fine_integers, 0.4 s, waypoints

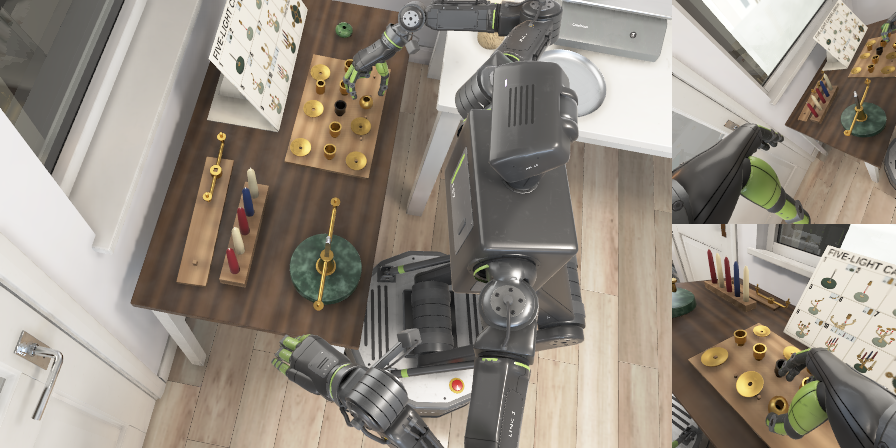R 243 -454 79, -3 38 -92, 99 11 1, 54, tips 15 12 124, 24 81 125, 7 82 125, -10 40 66, -22 39 60. L 359 322 401, 0 0 -100, -76 64 0, 96, tips 15 12 123, 21 -106 124, 4 -106 125, -13 -107 122, -28 -104 102. Base. Camera 382 533 1448, -4 -41 -91, -100 -1 5
24324,-45390,7863,-18894,-21070,-3833,5435,1485,1214,12444,2392,8146,12548,657,8154,12533,-1013,4001,6623,-2173,3889,5966,35890,32247,40092,-13242,28461,-28,9600,1507,1200,12308,2111,-10566,12423,399,-10620,12530,-1254,-10690,12154,-2812,-10437,10222,0,0,0

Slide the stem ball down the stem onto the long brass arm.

24093,-46283,6611,-18940,-21108,-3765,5449,1473,1226,12444,2395,8150,12546,662,8171,12536,-1021,4000,6563,-2148,3884,5965,35911,32274,40041,-13243,28464,-20,9600,1504,1196,12309,2112,-10563,12424,398,-10617,12531,-1256,-10692,12153,-2814,-10435,10223,-41,-23,-1
